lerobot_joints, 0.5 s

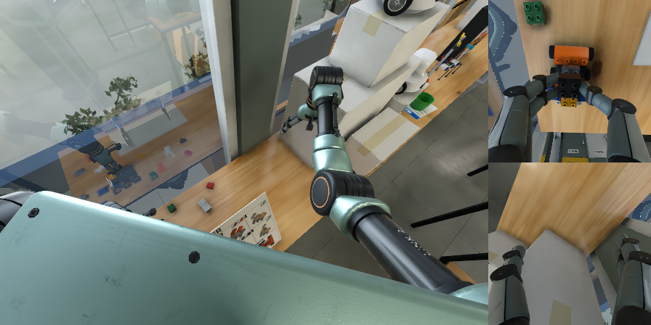R joints 43 -17 58 -12 -102 -81, 614 -90 334, 0 0 -100, 0 100 0, 126, tips 0 -75 146, 12 74 147, -12 74 147. L joints -45 41 103 33 -55 60, 170 425 109, 1 1 -100, -66 -75 -2, 25, tips 0 21 145, 12 -21 147, -12 -21 146. Torso joints 924. Base. Camera 117 18 928, 47 11 -87, 24 -97 0
{"right_j1.pos": 43.4, "right_j2.pos": -16.5, "right_j3.pos": 57.9, "right_j4.pos": -12.2, "right_j5.pos": -102.3, "right_j6.pos": -81.1, "right_grip.pos": 100, "right_thumb_x.pos": 0.0, "right_thumb_y.pos": -74.9, "right_thumb_z.pos": 145.6, "right_index_x.pos": 11.5, "right_index_y.pos": 73.6, "right_index_z.pos": 146.7, "right_middle_x.pos": -11.5, "right_middle_y.pos": 73.6, "right_middle_z.pos": 146.7, "left_j1.pos": -45.1, "left_j2.pos": 41.4, "left_j3.pos": 103.4, "left_j4.pos": 33.3, "left_j5.pos": -54.9, "left_j6.pos": 59.9, "left_grip.pos": 20, "left_thumb_x.pos": 0.0, "left_thumb_y.pos": 20.9, "left_thumb_z.pos": 144.7, "left_index_x.pos": 11.5, "left_index_y.pos": -21.4, "left_index_z.pos": 146.5, "left_middle_x.pos": -11.5, "left_middle_y.pos": -21.5, "left_middle_z.pos": 146.2, "t1.pos": 924.3, "forward.pos": 0.0, "left.pos": 0.0, "turn_left.pos": 0.0}

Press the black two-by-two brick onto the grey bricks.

{"right_j1.pos": 43.5, "right_j2.pos": -16.6, "right_j3.pos": 57.8, "right_j4.pos": -12.2, "right_j5.pos": -102.3, "right_j6.pos": -81.0, "right_grip.pos": 100, "right_thumb_x.pos": 0.0, "right_thumb_y.pos": -74.9, "right_thumb_z.pos": 145.6, "right_index_x.pos": 11.5, "right_index_y.pos": 73.6, "right_index_z.pos": 146.8, "right_middle_x.pos": -11.5, "right_middle_y.pos": 73.6, "right_middle_z.pos": 146.8, "left_j1.pos": -43.6, "left_j2.pos": 38.0, "left_j3.pos": 101.3, "left_j4.pos": 30.7, "left_j5.pos": -54.3, "left_j6.pos": 58.1, "left_grip.pos": 8, "left_thumb_x.pos": 0.0, "left_thumb_y.pos": -6.3, "left_thumb_z.pos": 132.1, "left_index_x.pos": 11.5, "left_index_y.pos": 1.6, "left_index_z.pos": 137.6, "left_middle_x.pos": -11.5, "left_middle_y.pos": 0.5, "left_middle_z.pos": 138.2, "t1.pos": 924.3, "forward.pos": -0.2, "left.pos": 0.0, "turn_left.pos": 0.0}
